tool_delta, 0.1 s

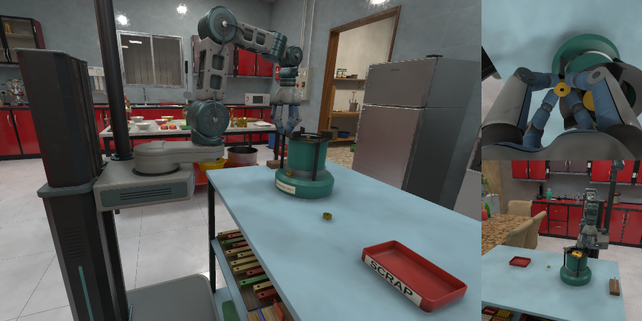R 176 138 898, 0 100 0, 79 0 -62, 19, tips 0 -19 157, 19 0 157, 0 19 156, -19 0 157. Base. Camera 374, 1 29 96, 100 -2 0

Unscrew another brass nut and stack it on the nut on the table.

R500500500500500442485t500517491i477500487m500479488r523500487 B500500500
